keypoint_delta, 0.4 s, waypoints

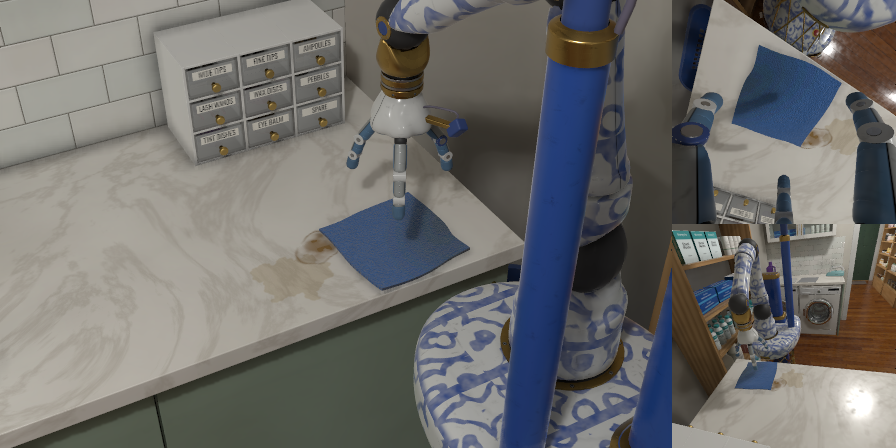R 74 803 1146, -1 100 0, -90 -1 -45, 142, tips 0 -82 147, 71 41 147, -71 41 147. Camera 1827, -2 61 79, 100 3 0

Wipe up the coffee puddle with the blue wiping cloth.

done
